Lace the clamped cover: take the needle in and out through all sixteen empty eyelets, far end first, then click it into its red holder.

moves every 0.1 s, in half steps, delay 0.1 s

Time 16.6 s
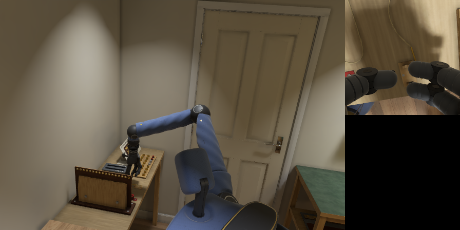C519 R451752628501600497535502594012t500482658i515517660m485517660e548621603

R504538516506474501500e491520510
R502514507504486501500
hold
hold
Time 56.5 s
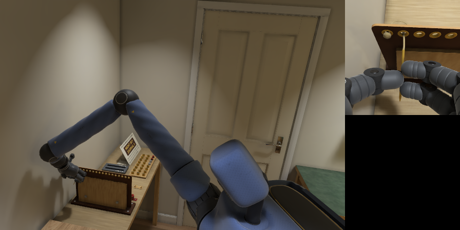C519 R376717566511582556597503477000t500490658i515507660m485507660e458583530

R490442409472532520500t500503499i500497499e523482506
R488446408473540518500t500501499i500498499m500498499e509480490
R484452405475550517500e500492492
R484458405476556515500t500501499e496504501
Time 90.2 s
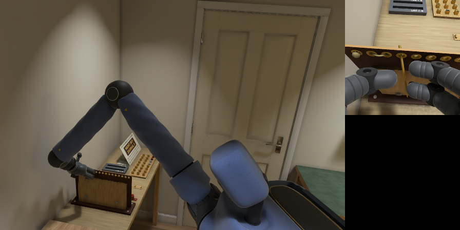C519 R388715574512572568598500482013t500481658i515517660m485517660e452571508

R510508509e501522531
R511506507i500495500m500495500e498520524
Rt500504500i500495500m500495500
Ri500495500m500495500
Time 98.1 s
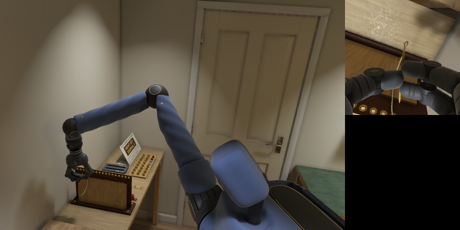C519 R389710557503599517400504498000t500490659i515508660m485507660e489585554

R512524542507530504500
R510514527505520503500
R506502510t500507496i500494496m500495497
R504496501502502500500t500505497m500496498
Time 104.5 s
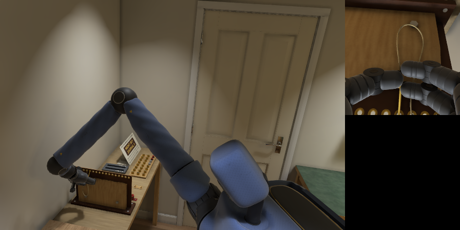C519 R391722568513571569402500518000t500490658i515506659m485508660e453581523

R505468505513500499500
R507466514513500497500m500497498
R507468520513500497500m500497498e480500472
R509472523515502498500t500501500i500501500m500498499
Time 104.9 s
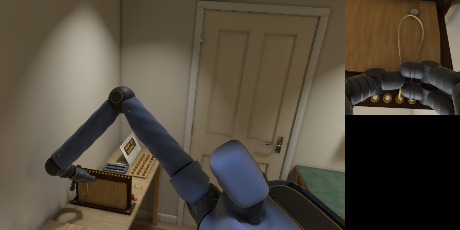C519 R391717570513566574402500518000t500491658i515505659m485508660e452580520

R508476525513502497500
R507482522509500498500i500500499m500497499
R506488516i500499500
Rt500501499
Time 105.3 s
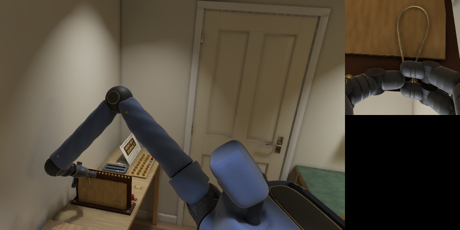C519 R392712576515559579402500518000t500491658i515506659m485508660e451579516

R502494499502500500500
R502496499t500501500
hold
hold
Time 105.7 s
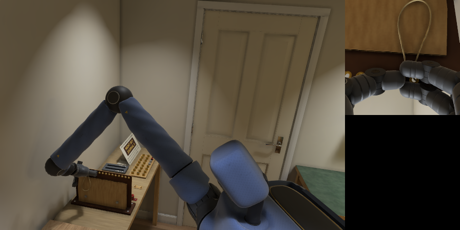C519 R392712576515559580402500518000t500492658i515506660m485507660e450579516

hold
hold
Rt500500499m500499499
Rt500496500i500504500m500503500
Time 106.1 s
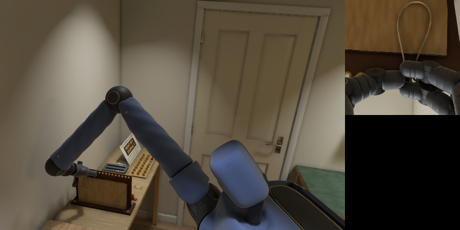C519 R392712576515559580402500518000t500492658i515506660m485507660e450579516

Rt500492500i500509500m500508500
Rt500491501i500511501m500510501
hold
hold
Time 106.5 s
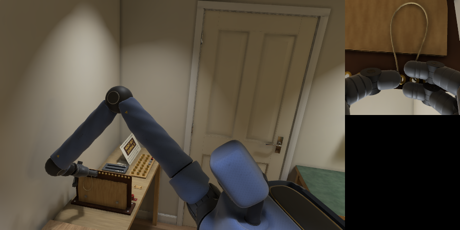C519 R392712576515559580402500518008t500483658i515515660m485514660e450579516

Ri500501500m500503500
hold
Rm500502500
hold
R503492497496500501500
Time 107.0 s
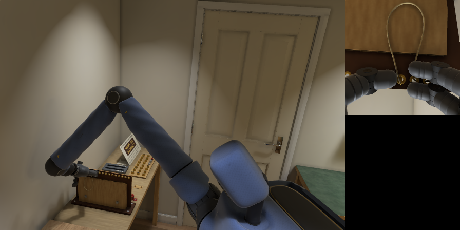C519 R392712576515559580402500518013t500482659i515517660m485518660e450579516

R503486497487500503500
R505478495478500505500m500499500
R505470495469500507500
R504468493463500507500
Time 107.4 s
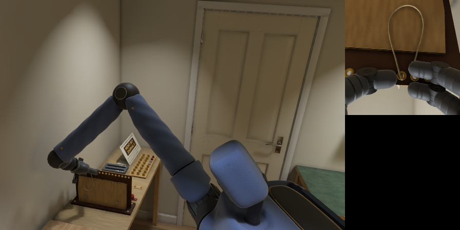C519 R393709575513570570402500518013t500482659i515517660m485517660e462574525

R501468494463500507500
R502474499463500507500
R503482505463500507500
R505488512463500507500
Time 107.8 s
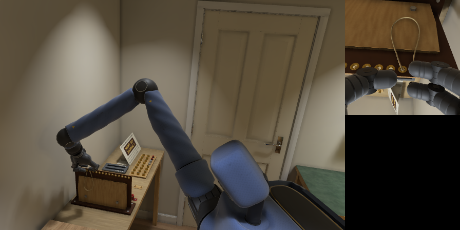C519 R393705575508587548402500518013t500482659i515517660m485517660e480574540

R505490514463500507500e555530561
R505490514463500507500
R505488512463500507500
R505490512463500507500
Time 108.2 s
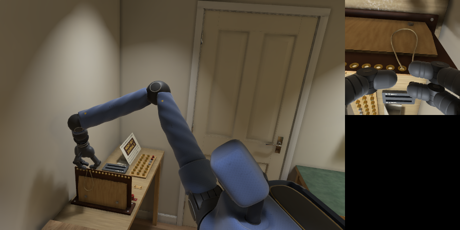C519 R393703577504597522402500518013t500482659i515517660m485517660e493579553

R505492514463500507500
R507494514466500506500
R506496516466500506500
R506498516463500507500
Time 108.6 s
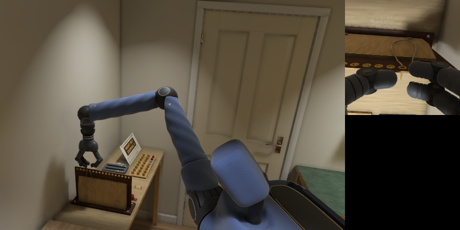C519 R394703580499600495402500518013t500482659i515517660m485517660e501588562

R506500516463500507500
R506502516463500507500
R506502516463500507500
R507506514464500505500
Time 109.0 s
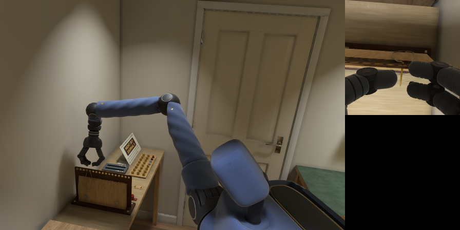C519 R394704583494595468402500518013t500482659i515517660m485517660e504599569

R505514512464500505500
R504526509463500507500
R502538507463500507500
R503542505468500506500
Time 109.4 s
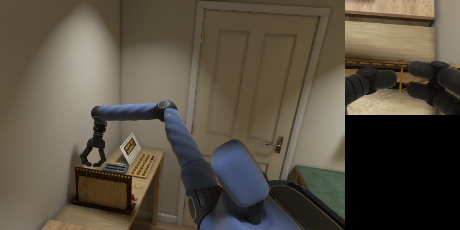C519 R394709585490582444402500518013t500482659i515517660m485517660e499610572

R503538503472500505500
R504524501481500503500
R504510499491500502500
R505498495498502501500
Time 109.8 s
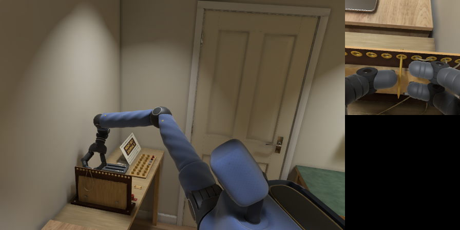C519 R393715586488572432402500517013t500482659i515517660m485517660e495617572

hold
hold
R504504491t500505500i500495500m500495500
R503508486
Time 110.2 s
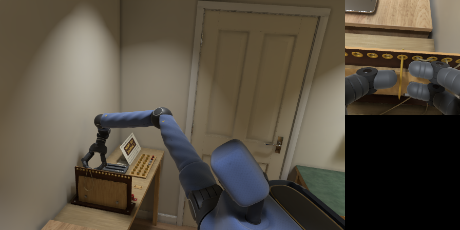C519 R394715585487572432402500518011t500483659i515516660m485516660e496618573

R505504489i500495500m500495500
Rt500504500i500495500m500495500
Ri500495500m500495500
R503494495t500504500i500495500m500495500
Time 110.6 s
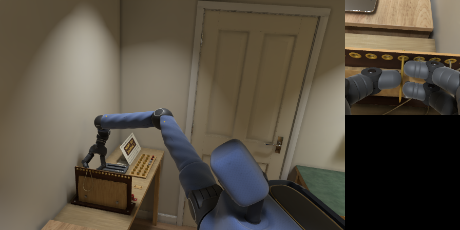C519 R394716584487572432402500518000t500488659i515509660m485510660e497619574

Rt500504500i500500501m500495500
Rt500500499m500499500
Rt500503497i500497498m500497498
Rt500504497
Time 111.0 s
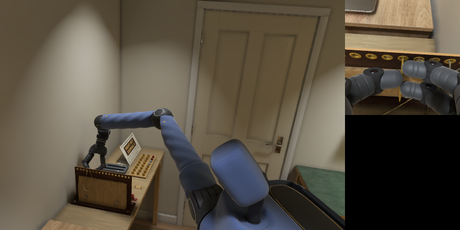C519 R394716584487572432402500518000t500489659i515509660m485508661e497619573

R503496495504500499500
R504494499511500499500
R507498506513500499500
R509504515515500499500i500497499
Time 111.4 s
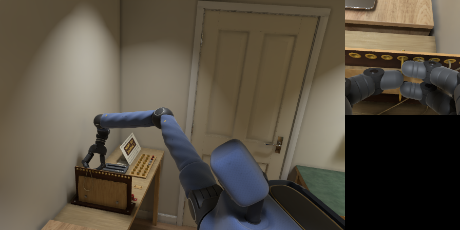C519 R394716585488576436402500518000t500490658i515508659m485507660e498618573

R512510528512498501500m500497498
R515506541512496503500t500504498i500496499m500496498
R517492549517496508500
R518472552521494514500t500505497i500496498
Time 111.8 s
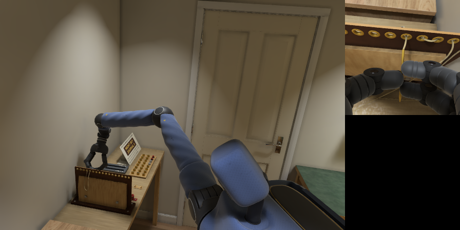C519 R396718594487582444401495516000t500490658i515507660m485507660e499616573

R522462553523492516500i500496498m500495498
R521460557526488519500t500503499i500498499m500497499e533492508
R522460561530482522500m500498499e535492509
R522464567532476522500e531478501
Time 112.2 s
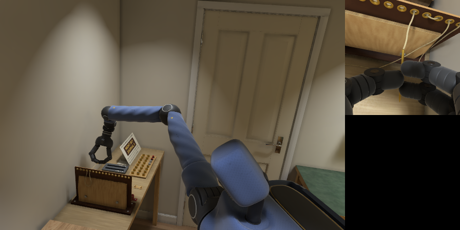C519 R400711608479588458402479504000t500490658i515507660m485507660e509613576

R521472571535464523500e520468495
R521480573539454524500
R520484575539448524500
R522488578539448524500
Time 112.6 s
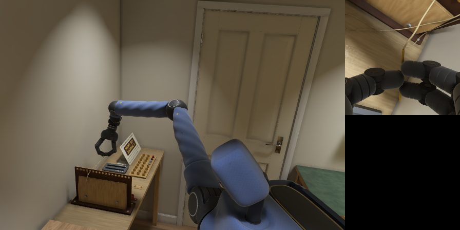C519 R403707622474593473410467472000t500490658i515507660m485507660e515606575

R524490578541446525500
R522488578541446525500
R522486578541448525500
R520490569539446524500
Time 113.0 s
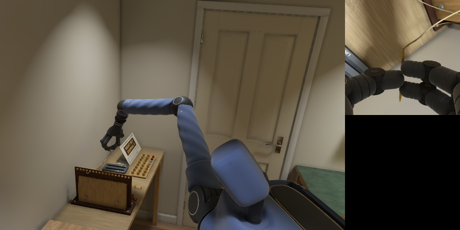C519 R407705643464593489441468426000t500490658i515507660m485507660e524600574

R518490552536444521500
R512494519531442516500
R502500476524438510500
R494502441520434503500
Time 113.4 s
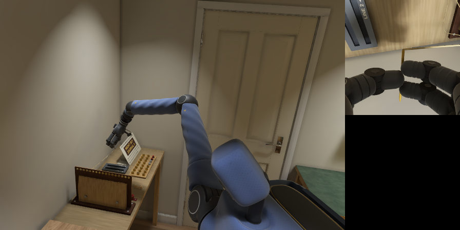C519 R409705647457590491483482403000t500490659i515507660m485507660e528597573

R492502426519434499500
R491504421517432498500
R491504421517432498500
R491506421517432498500
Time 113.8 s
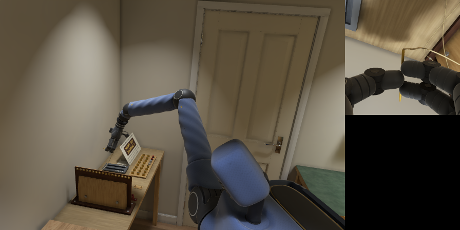C519 R407706631465592484533496406000t500490659i515507660m485507660e521587567

R491504421515434498500
R491504421515434498500e430468460
R490504423513436497500
R490508425512440495500
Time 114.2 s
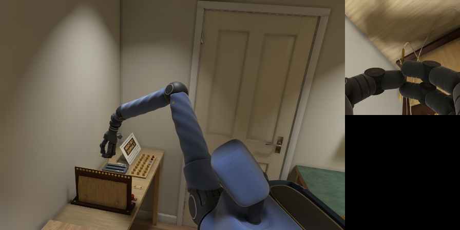C519 R405708614476595480574505433000t500490659i515507660m485507660e508577557

R491514430508446494500
R492518432506450491500
R491518436506454491500
R490516440504460493500
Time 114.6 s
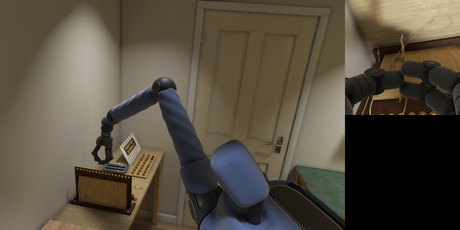C519 R402713600490597480594503467000t500490659i515507660m485507660e493571546

R495512453503470495500
R499504473503480497500i500497498
R501500488
hold
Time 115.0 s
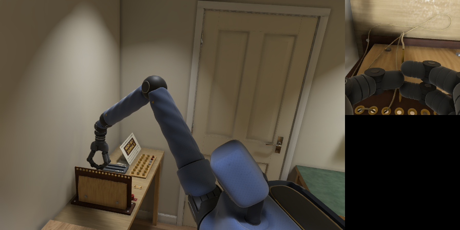C519 R401715593497598480598500482000t500490659i515507660m485507660e485570540

R502496499498500501500
hold
hold
hold
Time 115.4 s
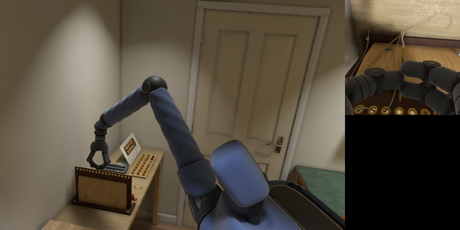C519 R401715593496598479598500482000t500490659i515507660m485507660e486570541

hold
hold
R502492490
R500490482
R498488477496500501500
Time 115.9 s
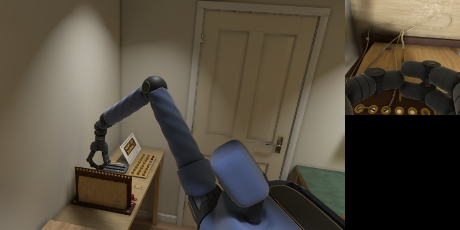C519 R401715592496598479598500482000t500490659i515507660m485507660e486569540

R498492475491500502500
R499498481481500503500
R499502485472500505500
R500506490465500508500
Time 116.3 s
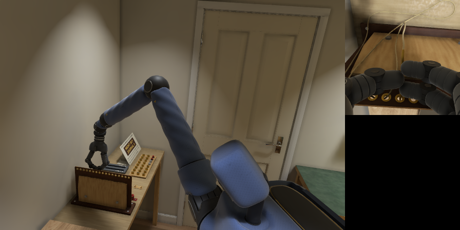C519 R400714588495596472598500482000t500490659i515507660m485507660e489571544

R500504492461500507500
R500506490459500508500
R499506489459500508500
R500504490463500507500
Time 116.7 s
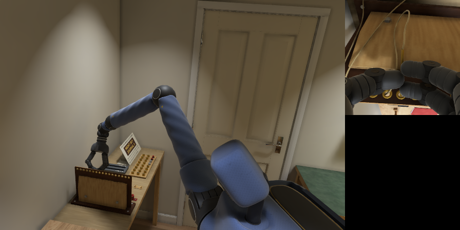C519 R399716585490582444598500482000t500491659i515507660m485507660e501591564

R500506490468500506500
R500504490474500504500
R500502490481500503500t500502499
Ri500498499
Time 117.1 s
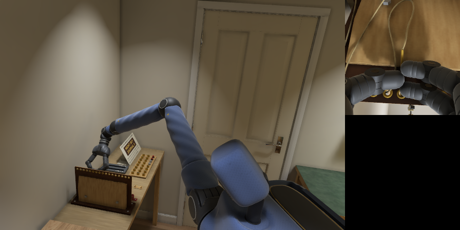C519 R399716584487569429598500482000t500491658i515507660m485507660e506604571

hold
hold
hold
R504498493
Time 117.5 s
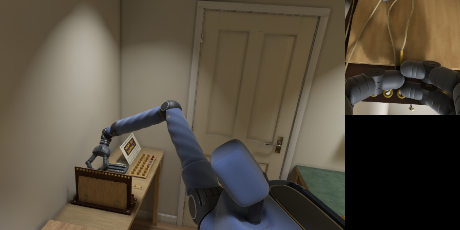C519 R399717583486566427598500482000t500491658i515507659m485508661e507607573

R506498491
hold
hold
R504498493
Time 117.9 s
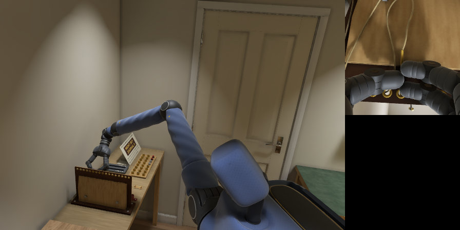C519 R399717583486566427598500482000t500490658i515507659m485507660e507607573

hold
Rt500502500i500499500
Rt500501500m500499500
Rt500499500i500501500m500501500
Rt500498500i500502500m500503500
Rt500496500i500504500m500504500
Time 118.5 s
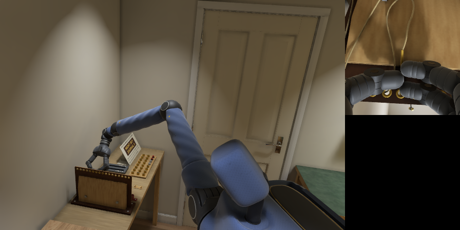C519 R399717583486566426598500482000t500490658i515507659m485508660e507607573

Rt500495500i500505500m500505500
Rt500491501i500509501m500508500
Rt500494501m500509501
Rt500497501m500508501
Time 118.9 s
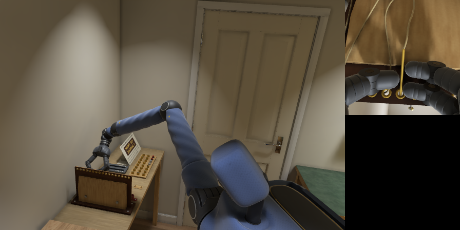C519 R399717583486566426598500482011t500481659i515515660m485514659e507607573

Rm500506501
hold
hold
hold
R503502503502500500500
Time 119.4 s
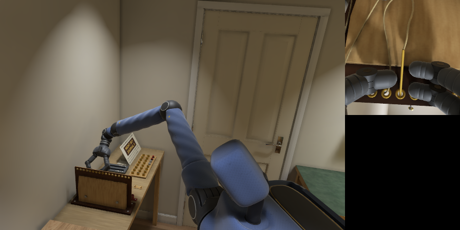C519 R399717583486566426598500482014t500481659i515517660m485519660e507607573

R505510514504500499500m500501501
R506518524509500498500m500498500
R505522528511500499500
R506518524508500500500
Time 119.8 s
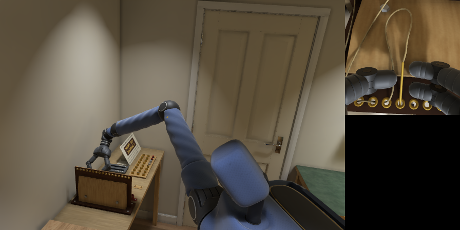C519 R400721588487570430598500482014t500481659i515517660m485519660e504607572

R506514518506500500500
R504504509m500499500
hold
hold
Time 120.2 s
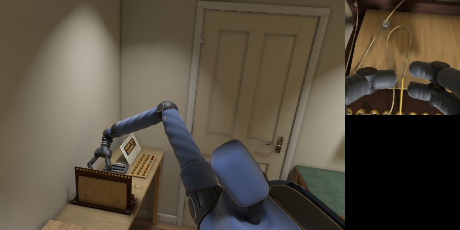C519 R400724591488572431598500482014t500481659i515517660m485517660e502608572

hold
R505498497t500504499i500496500m500496500
R505500497t500505499i500495500m500495500
Rt500505500i500495500m500495500
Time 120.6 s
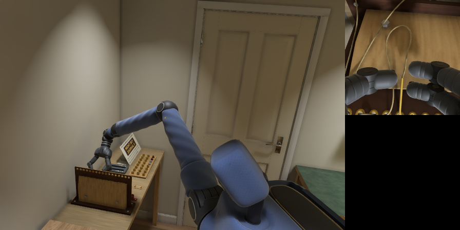C519 R400724590488572432598500482010t500483659i515516660m485516660e502608572

Rt500504500i500495500m500495500
Rt500503500i500495500m500495500
Rt500504500i500495500m500495500
Rt500504500i500496500
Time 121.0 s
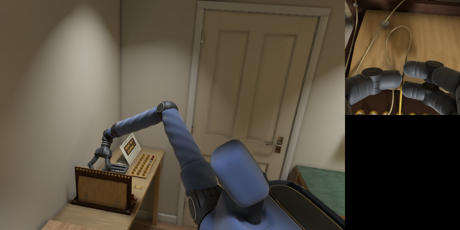C519 R400724590488572432598500482000t500488659i515510660m485509660e502608572

Rt500500499i500499500m500499500
Rt500502498i500498499m500497498
Rt500503498i500498499m500496498
hold
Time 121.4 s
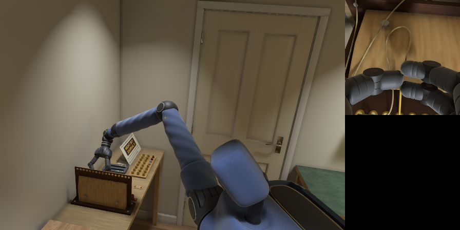C519 R400724590488572432598500482000t500490658i515506660m485508660e502608572

R502494499
R505488503498500501500
R505478505496500501500
R505470497491500502500
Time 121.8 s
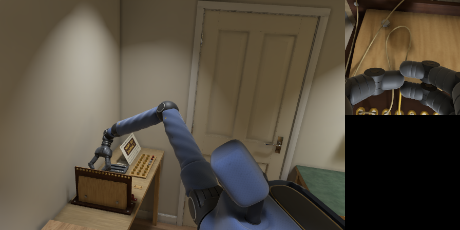C519 R401722591487571430598500482000t500491658i515506659m485508660e503608572

R500466484487500501500i500499499m500496498
R498464477487500503500
R497466472487500503500t500502499
R498472468487500503500i500499500
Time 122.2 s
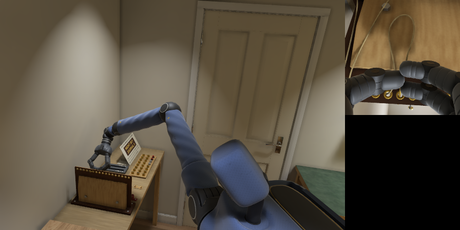C519 R400716588486565425598500482000t500491658i515506659m485508661e507610574

R498478468487500503500
R499484477491500502500
R501490488
Rt500502499i500498499
